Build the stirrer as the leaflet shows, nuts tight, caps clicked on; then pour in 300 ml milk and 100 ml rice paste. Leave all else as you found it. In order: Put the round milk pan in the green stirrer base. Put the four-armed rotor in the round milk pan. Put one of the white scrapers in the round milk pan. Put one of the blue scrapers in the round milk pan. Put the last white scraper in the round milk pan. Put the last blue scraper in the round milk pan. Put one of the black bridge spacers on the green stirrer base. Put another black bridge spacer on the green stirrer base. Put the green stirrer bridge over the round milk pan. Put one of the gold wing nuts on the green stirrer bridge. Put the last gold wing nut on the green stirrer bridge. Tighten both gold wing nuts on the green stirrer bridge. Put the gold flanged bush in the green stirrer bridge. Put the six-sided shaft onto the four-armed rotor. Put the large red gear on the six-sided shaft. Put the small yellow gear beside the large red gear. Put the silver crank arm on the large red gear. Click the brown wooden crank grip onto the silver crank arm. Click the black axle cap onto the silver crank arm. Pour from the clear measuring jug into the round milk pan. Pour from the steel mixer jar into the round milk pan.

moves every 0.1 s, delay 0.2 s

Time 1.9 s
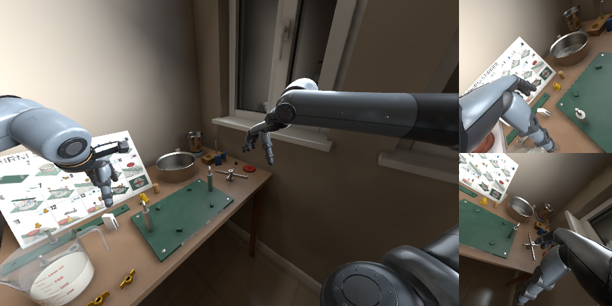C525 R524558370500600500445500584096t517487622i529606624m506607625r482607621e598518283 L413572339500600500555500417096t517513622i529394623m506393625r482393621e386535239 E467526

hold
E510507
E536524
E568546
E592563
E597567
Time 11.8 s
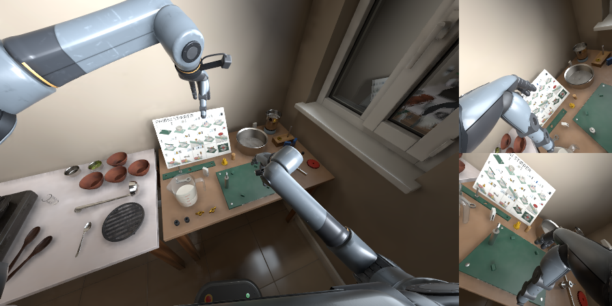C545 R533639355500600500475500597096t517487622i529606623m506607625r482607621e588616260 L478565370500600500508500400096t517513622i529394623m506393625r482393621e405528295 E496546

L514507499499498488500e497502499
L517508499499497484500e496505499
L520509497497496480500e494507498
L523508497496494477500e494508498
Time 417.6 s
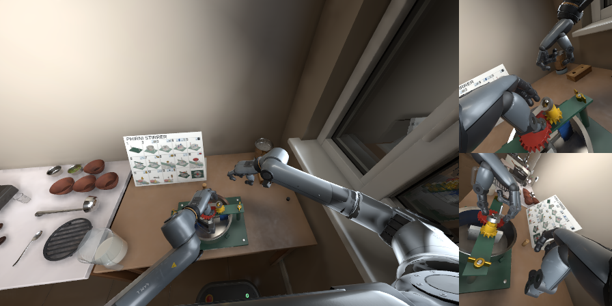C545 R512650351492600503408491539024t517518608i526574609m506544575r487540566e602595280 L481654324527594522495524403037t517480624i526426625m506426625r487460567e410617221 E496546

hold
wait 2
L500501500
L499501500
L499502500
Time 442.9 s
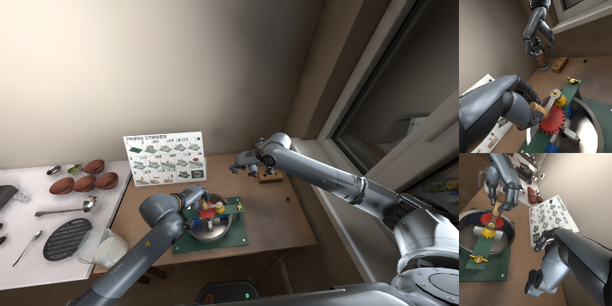C545 R515639354500600500406500535024t517518608i526574609m506544575r487540566e603588286 L472647322518598506462513408014t518467623i525436624m506435624r486457556e404614223 E496546

hold
hold
hold
Lt500491497i500504499m500505498
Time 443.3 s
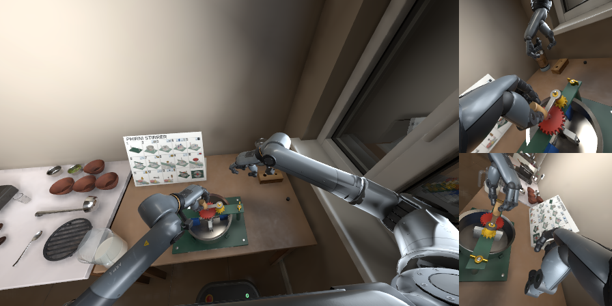C545 R515639354500600500406500535024t517518608i526574609m506544575r487540566e603588286 L472647321518598506462513408014t518467623i525436624m506435624r486457556e404614223 E496546

Lt499500500i500501500m500501500
Lt500501500i500499500m500499500
Lt500502500i500499500m500499500
Lt500502500i500498500m500498500
Lt500502500i500498500m500497500
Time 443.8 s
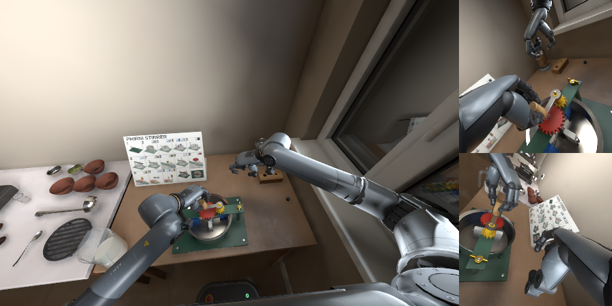C545 R515639353500600500406500535024t517518608i526574609m506544575r487540566e603588286 L472648321518598506462512408019t518469624i525434624m506434624r486457556e404614223 E496546

Lt500508500i501495500m500495500r500501504
Lt499507500i501493500m500497500r500502506
Li500496500r500502507
Li500500501r500501505
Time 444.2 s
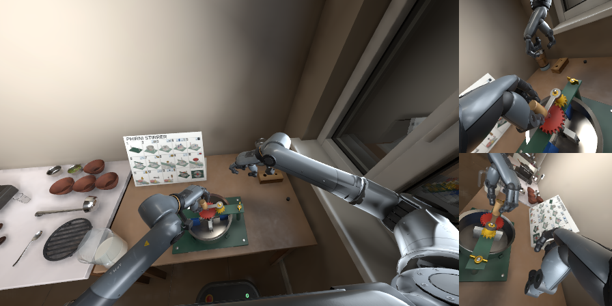C545 R515639353500600500406500535024t517518608i526574609m506544575r487540566e603588285 L472648321518598506462512408027t518474624i526430624m506430624r487458558e404614223 E496546

L500498500i500503500r500500504
L500494500i500502500
L499489500499500499500r500500502
L498483499
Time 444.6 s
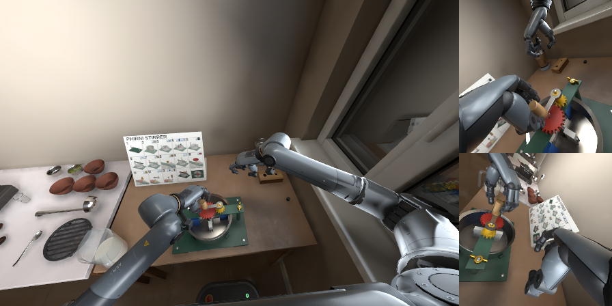C545 R515639353500600500406500535024t517518608i526574609m506544575r487540566e603588285 L472647321518598506462512408031t517477623i526429625m506429624r487460565e404614223 E496546

L498483499499501499500
L499487500499501499500
L499492500
hold
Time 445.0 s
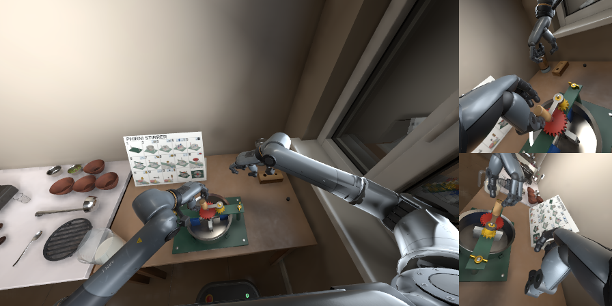C545 R515639353500600500406500535024t517518608i526574609m506544575r487540566e603588286 L471641321520598504462512408031t517477623i526429624m506429624r487460567e402613224 E496546

hold
Lt500498500i500502500m500502500
Lt500495500i500504500m500504500
Li500504500
Lt500496500i500504500m500504500
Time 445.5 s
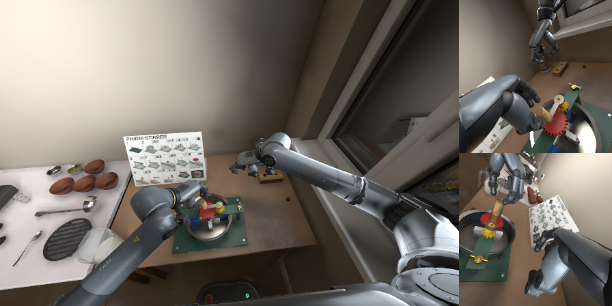C545 R515639353500600500406500535024t517518608i526574609m506544575r487540566e603588286 L471639321520598504461511408027t517475623i526431625m506431624r487460567e401613225 E496546

Lt500496500i500504500m500504500
Li500504500m500504500
Lt500496500i500505500m500504500
Lt500496500i500505500m500504500
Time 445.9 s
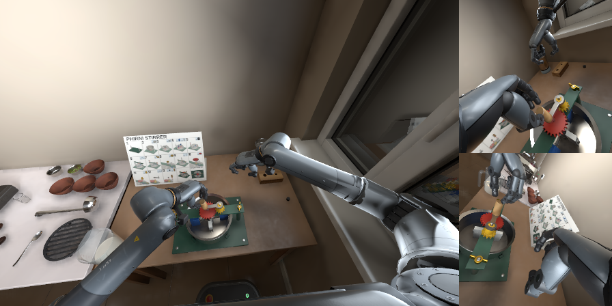C545 R515639353500600500406500535024t517518608i526574609m506544575r487540566e603588285 L471639321520598504461511408018t517471623i525435625m506436624r487460567e401613225 E496546

Lt500496500i500505500m500504500
Lt500496500i500505500m500504500
Lt500496500i500505500m500504500
Lt500496500i500505500m500504500
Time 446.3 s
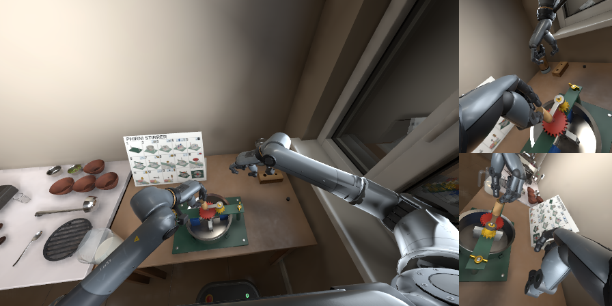C545 R515639353500600500406500535024t517518608i526574609m506544575r487540566e603588285 L471639321520598504462511408009t517466623i525441625m506440624r487460567e401613225 E496546

Lt500496500i500505500m500504500
Lt500496500m500505500
Lt500496500m500504500
Lt500496499i500503499m500501499
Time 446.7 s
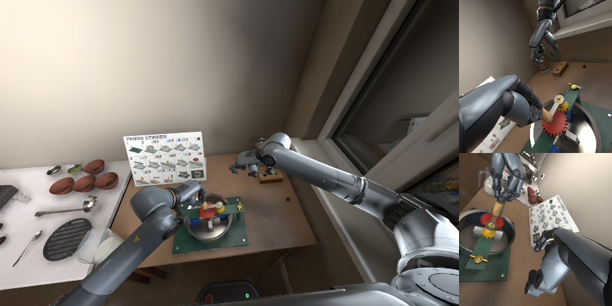C545 R515639353500600500406500535024t517518608i526574609m506544575r487540566e603588285 L471639321520598504462511408000t517461624i524447625m506445624r487460567e401613225 E496546

Lt501487495i499508497m500505497r500500498
Lt503478491i499513495m500509495r500500497
Lt502485494i499509496m500506497r500500497
Lt501495498i500505498m500501500r500500497
Lt501500499i500502499m500498501r500500497
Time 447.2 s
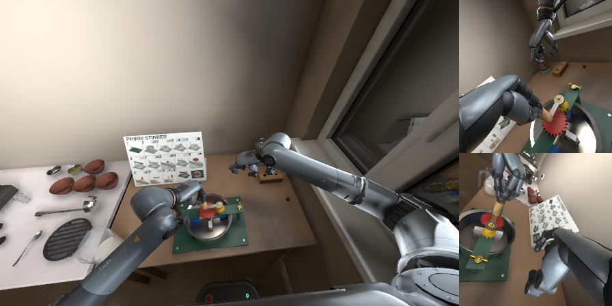C545 R515639353500600500406500535024t517518608i526574609m506544575r487540566e603588285 L471639321520598504462511408000t516457623i524448625m506450623r487460565e401613225 E496546

Lr500500497
L500502500r500499498
L499504500
L499507500
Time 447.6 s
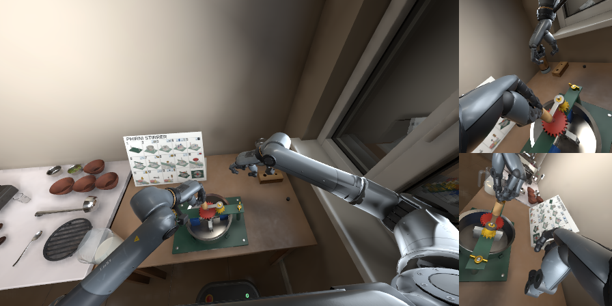C545 R515639353500600500406500535024t517518608i526574609m506544575r487540566e603588285 L471639321520598504462511408000t517459623i524448625m506449624r487460561e401613225 E496546

L500509500
L500509499r500500501
L500511499t500497500i500502500
L500513499499500500500t501488496i499507498m500504498
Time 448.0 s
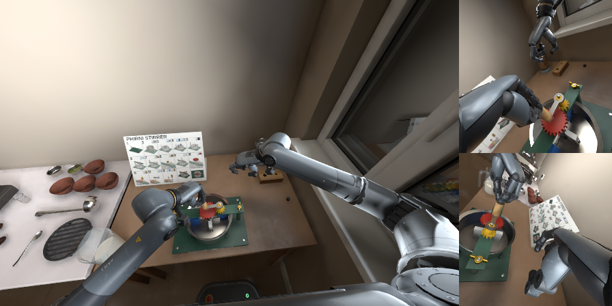C545 R515639354500600500406500535024t517518608i526574609m506544575r487540566e603588286 L471642322520598505462512409000t516460623i524449624m506449623r487459560e402613225 E496546

L500513499t503477490i499510495m500509495r500500499
Lt505472487i499513494m500511494r500499498
L501512500t505471487i499514494r500499497
hold
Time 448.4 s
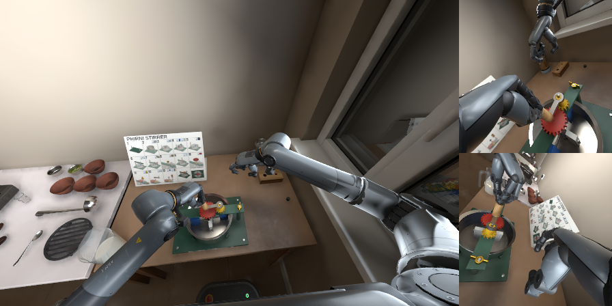C545 R515639354500600500406500535024t517518608i526574609m506544575r487540566e603588286 L471643322521598506462513409000t516460623i524450624m506452622r487459560e402613224 E496546

Lm500507496r500499498
hold
hold
L501510499
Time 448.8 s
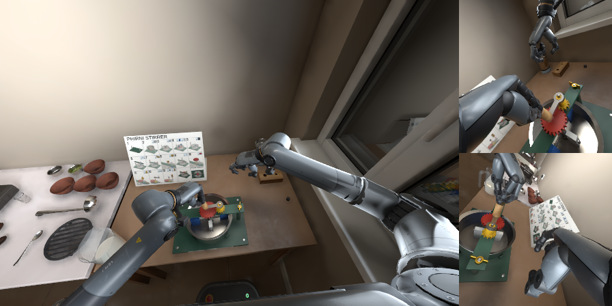C545 R515639354500600500406500535024t517518608i526574609m506544575r487540566e603588286 L471643322521598506462514409000t515459623i524451624m506453622r486457558e402613224 E496546

L501507499
L502502499
L502495500r500500499
L502487500t505473487
L501482500
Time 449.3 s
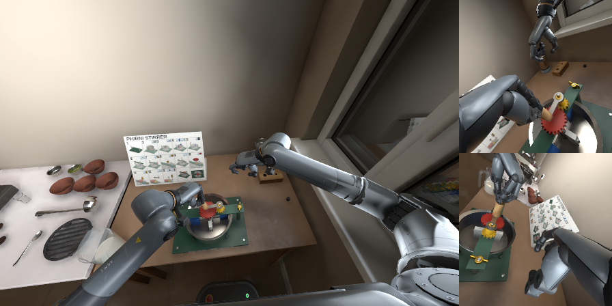C545 R515639353500600500406500535024t517518608i526574609m506544575r487540566e603588286 L471642321521598504462512408000t515458623i524451624m506452622r486457557e402613224 E496546

L501483499t505475489i499512494
L500488499
L499494500t505474488
hold
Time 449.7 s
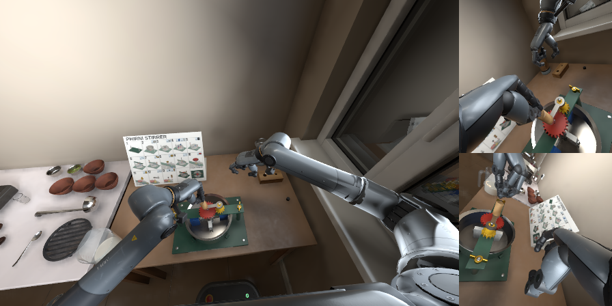C545 R515639353500600500406500535024t517518608i526574609m506544575r487540566e603588285 L471636321520598504462512408000t515457623i524451625m506452622r486457556e401613226 E496546

Lt505475488
hold
L501500500t504482492i499510495m500506497r500499498
Lt502490495i500505497m500502499
Lt501498498i500501499m500498501r500499498
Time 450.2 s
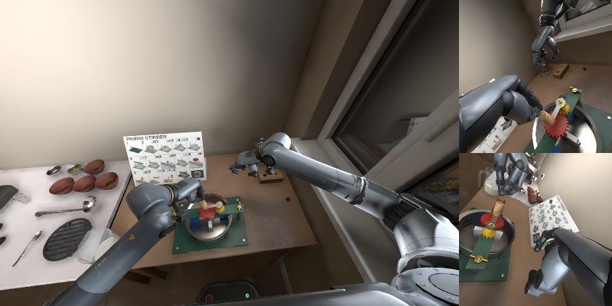C545 R515639353500600500406500535024t517518608i526574609m506544575r487540566e603588285 L471635321520598504462512408000t516457623i524450625m506451622r486457556e400612227 E496546

Lt501500499i500501500m500497501r500500501
Li500500501r500501502
Lt500504500i500495501m500493502r500502504
L500501500t500514501i501486501m500487502r500502507
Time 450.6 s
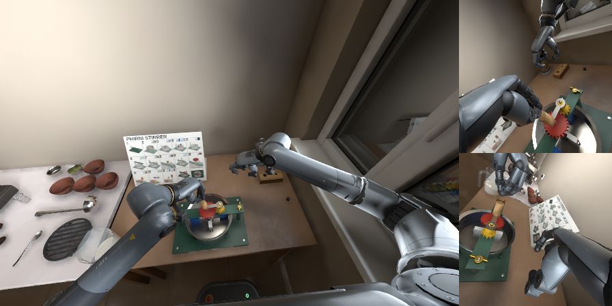C545 R515639353500600500406500535024t517518608i526574609m506544575r487540566e603588285 L471635321520598504462512408000t516459622i524448625m506449623r486457555e401613227 E496546

Lt500520501i502482501m500484501r500502509
Lm500484500r500501508
Li501491499m500490500
hold
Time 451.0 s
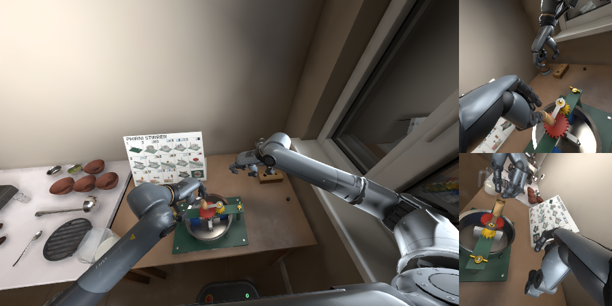C545 R515639353500600500406500535024t517518608i526574609m506544575r487540566e603588285 L471635321520598504462512408023t516474623i525433626m506434625r487459564e401613227 E496546

Lm500499500
Lt501500500
hold
hold
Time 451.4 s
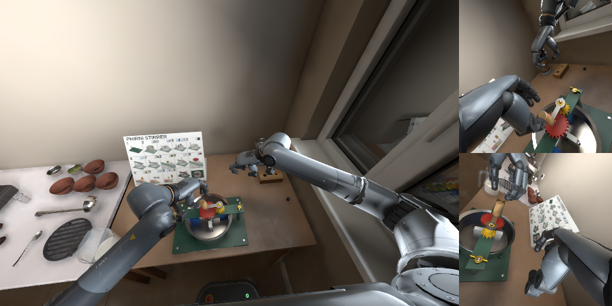C545 R515639353500600500406500535024t517518608i526574609m506544575r487540566e603588285 L471635321520598504462512408035t517479623i526427625m506427625r487459567e401613227 E496546

L500501500
L500502500
L500504500
L500504500
L500504500
L499504500
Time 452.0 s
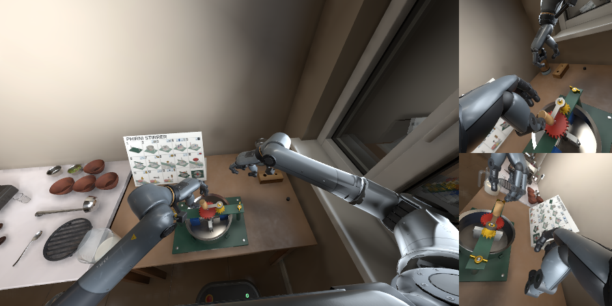C545 R515639353500600500406500535024t517518608i526574609m506544575r487540566e603588285 L471636321520598504462512408035t517479623i526427625m506427625r487459567e401613226 E496546

L499504500
L500505501
L501509501
L502513501
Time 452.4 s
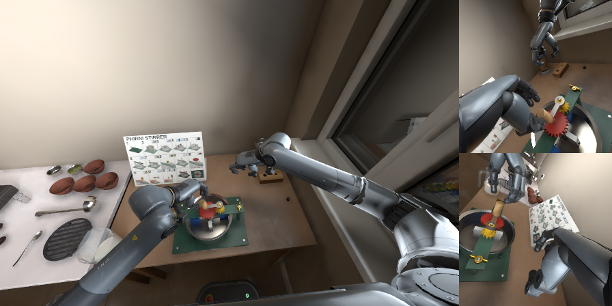C545 R515639353500600500406500535024t517518608i526574609m506544575r487540566e603588285 L471638321520598504462512408035t517479623i526427625m506427625r487459567e401613226 E496546

L502516501
L502516500
L502513500
L501508500
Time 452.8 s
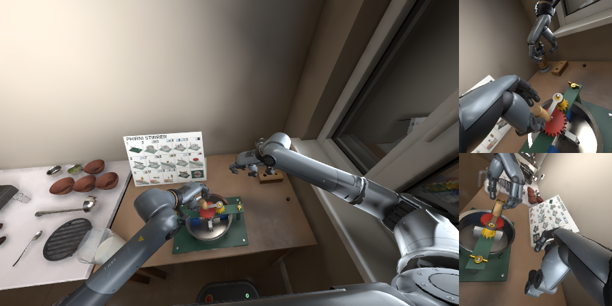C545 R515639353500600500406500535024t517518608i526574609m506544575r487540566e603588285 L472645322520598504461511408035t517479623i526427625m506427625r487459567e402614225 E496546

L501504500
hold
L500500500
Lt500498501i500504500m500504500
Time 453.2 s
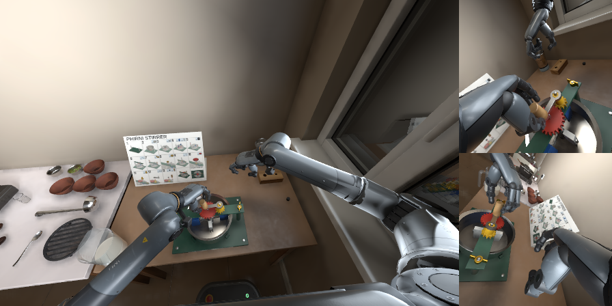C545 R515639353500600500406500535024t517518608i526574609m506544575r487540566e603588285 L472647322520598504461512408035t517479623i526427625m506427625r487459567e403614224 E496546

Lt500496501i499506500m500506500
Lt500495500i499506499
Lt500494500i499507500m500506500
Lt500494500i499506500m500506500
Lm500506500
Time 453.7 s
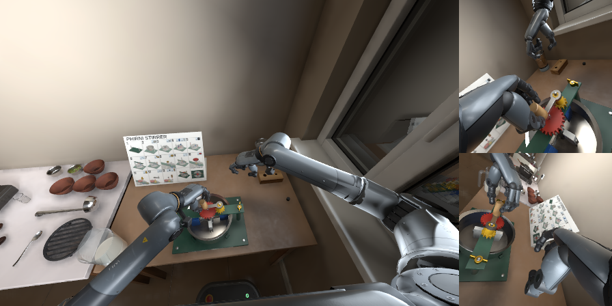C545 R515639353500600500406500535024t517518608i526574609m506544575r487540566e603588285 L472647322520598504461512408025t517475624i525433625m506433625r487459567e403614224 E496546

Li500502500m500506500
Lt500495499i500503499m500502499
Lt501489497i500506498m500504497r500500498
Lt502483494i499508497m500506496r500500497
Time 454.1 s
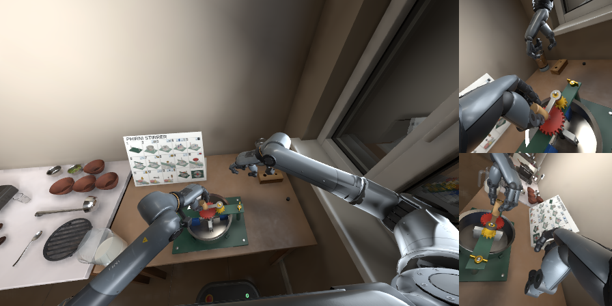C545 R515639353500600500406500535024t517518608i526574609m506544575r487540566e603588285 L472647322520598504461512408018t517472624i525437625m506438626r487459567e403614224 E496546

Lt502483494i499509497m500507496
Lt501483495i499510497m500508497r500500497
Lr500500497
hold
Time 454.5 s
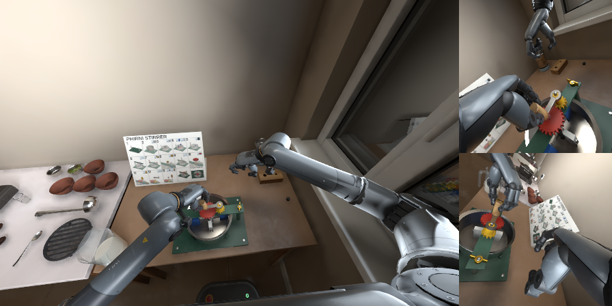C545 R515639353500600500406500535024t517518608i526574609m506544575r487540566e603588285 L472647322520598504461512408015t517470623i525438625m506438624r487459564e403614224 E496546

Lr500500497
hold
L500498500
L500497500t502484495r500499497
L500496500
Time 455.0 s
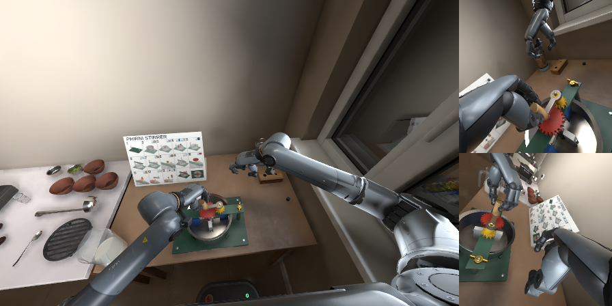C545 R515639353500600500406500535024t517518608i526574609m506544575r487540566e603588285 L472647322520598504462512408015t517470623i525438625m506438625r487459560e403614224 E496546

L500495500
hold
Lr500499499
hold
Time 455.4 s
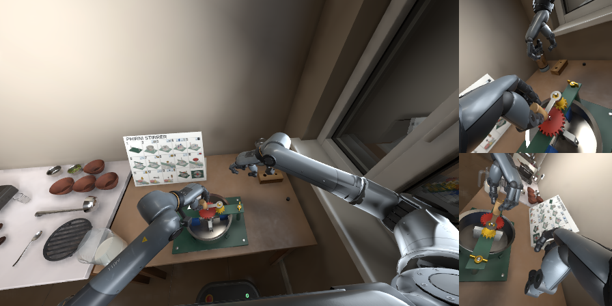C545 R515639353500600500406500535024t517518608i526574609m506544575r487540566e603588285 L472645322520598504462512408015t517470623i525438625m506438625r487458557e403614225 E496546

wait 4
L500500500499500501500
L501500500498500502500
L501500501498500502500
L501500501498500502500
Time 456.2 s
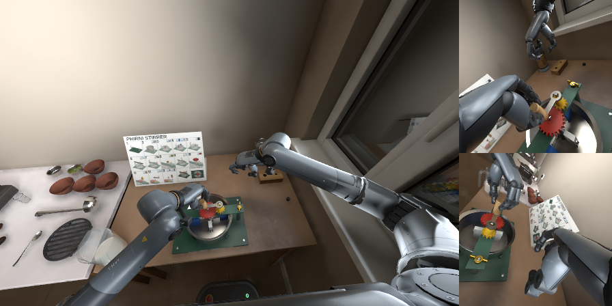C545 R515639353500600500406500535024t517518608i526574609m506544575r487540566e603588285 L472645322519598503461510408015t517470623i525438625m506438625r486457556e403614226 E496546

L501501501498500502500
L501502500
L500501500500500501500
hold
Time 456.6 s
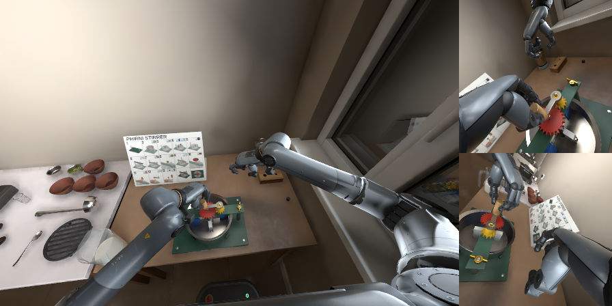C545 R515639353500600500406500535024t517518608i526574609m506544575r487540566e603588285 L473646322516599500461507408015t517470623i525438625m506438625r486457556e403615228 E496546

L500500500
hold
hold
hold
Lt501492498i500505499m500504499
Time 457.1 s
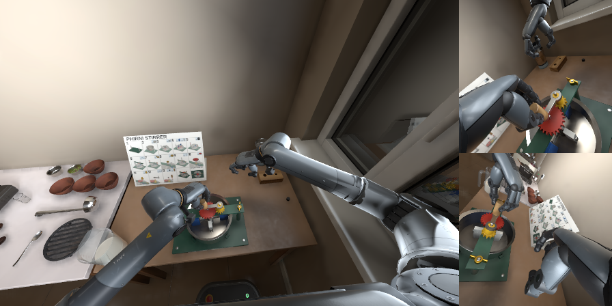C545 R515639353500600500406500535024t517518608i526574609m506544575r487540566e603588285 L473646322516599500461506408016t516471624i525438625m506438625r486457556e404615228 E496546

Lt501500500i500501500m500501500
Lt500501500i500499500m500499500
Lt500501500i500498500m500498500
Lt500501500i500497500m500497500
Lt500502500i500497500m500497500
Lt500507500i501492500m500492500r500501504
Lt500506500r500502506
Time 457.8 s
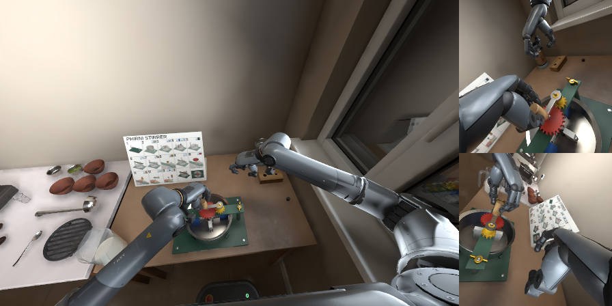C545 R515639353500600500406500535024t517518608i526574609m506544575r487540566e603588285 L473646322516599500461506408022t517473624i525435625m506435625r486457556e404615228 E496546

Lt500503500i500495500m500495500r500503507
Lr500501506
Lr500500504
hold
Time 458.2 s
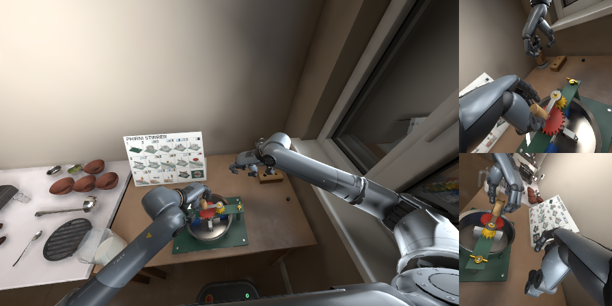C545 R515639353500600500406500535024t517518608i526574609m506544575r487540566e603588285 L473646322516599500461506408033t517478624i526428625m506428625r487460564e404615228 E496546

Lr500500501
Lr500500501
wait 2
R500503504500504500500t500501500i500499500 L500494499
R499506508500508500500t501506499i500494498m500500498r500500499 L498487500
R500511511499513500500t500502500i500498500m500501500r500500501 L490482502500503501500
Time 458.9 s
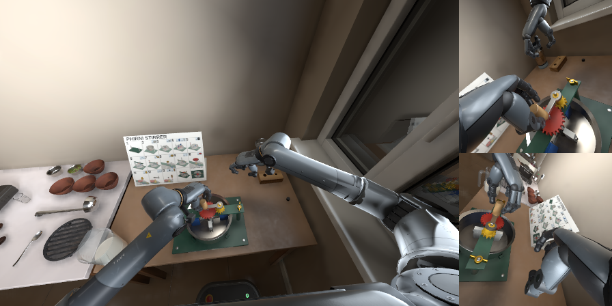C545 R515639354500600500407500536024t517518608i526574609m506544575r487540566e602589285 L473646322516599500461506408033t517478624i526428625m506428625r487460567e404615228 E496546

R503516514500517500500t501506499i500495499m500500498r500500499 L479481504500507502500
R506518514500519500500t500499500i500501501m500500501r500500501 L465487508500512503500
R509518512500520500500t500501500i500497500m500499500r500500499 L454495512500516504500
R512518509501520500500t499498501i500502501m500500501r500500501 L449500515501518504500
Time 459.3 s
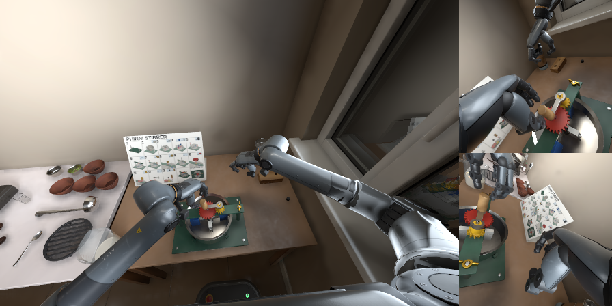C545 R515644358500600499414500551019t518522607i526570608m506544574r487540567e600592285 L468640323514599500457506410033t517478624i526428625m506428625r487460567e399612231 E496546

R515517507501520500500 L448501517501519504500
R517516504500520500500 L449501521502519504500
R519516503500520500500 L454501526502518504500
R520515502501519500500 L465502531502517504500
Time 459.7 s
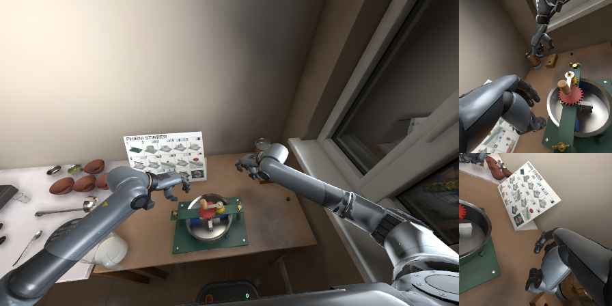C545 R521651362500600500433500574019t517522608i526570609m506544575r487540567e599598280 L447639329507600497434503425033t517478624i526428625m506428625r487460567e385597234 E496546

R520515500500519500500 L477503534502516503500
R520514499500519500500 L490503528502513502500
R520514498500520499500 L500501520501508502500
R521512497500520499500 L502500509501504502500
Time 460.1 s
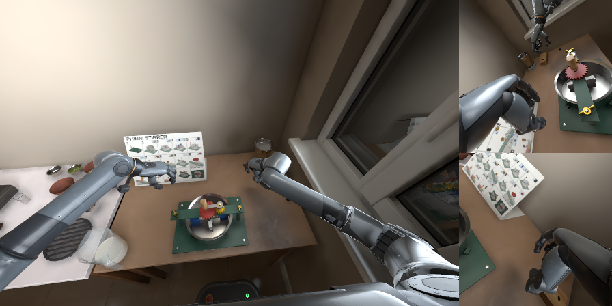C545 R530659363499600499461500592019t517522608i526571609m506544575r487540567e598605271 L430640343502600499416501446033t517478624i526428625m506428625r487460567e383591249 E496546

R520512496500519500500 L501500502
R521512496500519500500 L500500499500500500500
R521511496500519499500 L500500499
R521511495500520499500
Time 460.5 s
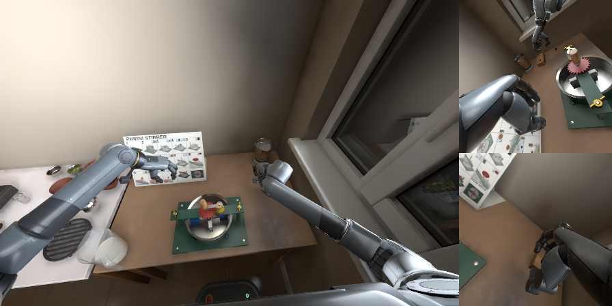C545 R538663362499600499486500599019t517522608i526571609m506544575r487540567e595609266 L430640347500600500413500451033t517478624i526428625m506428625r487460567e384591253 E496546

R520511495500520500500
R521512494500519500500
R521511494500519499500e494506492
R520511494500520499500e494505493
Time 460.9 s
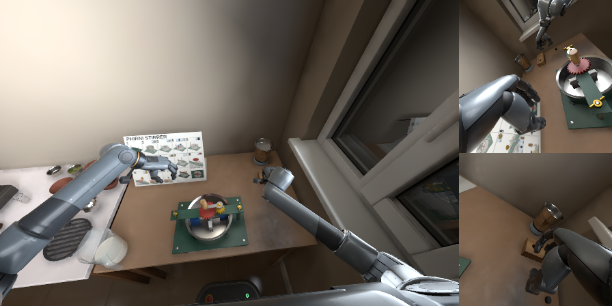C545 R548669360499600500519500598019t517522608i526571609m506544575r487540567e592615258 L430641347500600500413500451033t517478624i526428625m506428625r487460567e384591253 E496546

R521510494500520500500
R521511493500519500500
R521511493500519499500
R521510493500520499500
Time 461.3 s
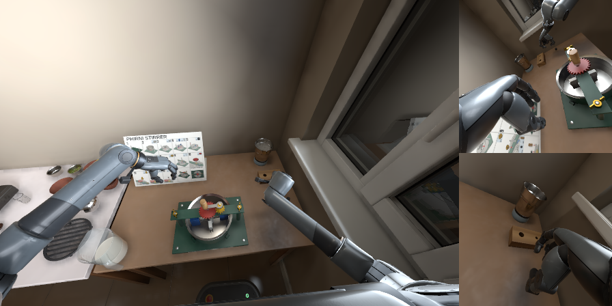C545 R556673357499600500544500590019t517522608i526571609m506544575r487540567e589616256 L430641347500600500413500451033t517478624i526428625m506428625r487460567e384591253 E496546

R520510493500519500500
R520510493500519500500
R520511492499520500500
R520511492499520500500
